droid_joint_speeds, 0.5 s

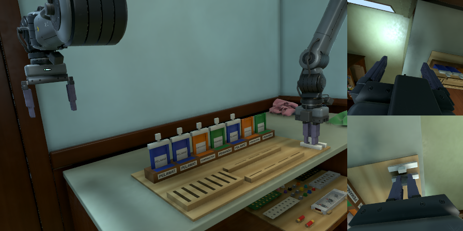R joints 23 62 -91 73 -23 -9 5, 222 -500 37, 0 0 -100, -100 1 0, 16. L joints 16 1 3 83 3 -100 -5, 526 277 259, 0 0 -100, 0 -100 0, 94. Torso joints 692. Base. Camera -225 380 349, 82 -54 -20, -56 -82 -9

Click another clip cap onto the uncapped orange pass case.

[0.02, 0.14, 0.09, 0.23, -0.12, -0.09, 0.24, 1.00, 0.00, 0.00, 0.00, 0.00, 0.00, 0.00, 0.00, 0.00, 0.000, 0.000, 0.000, 0.000]
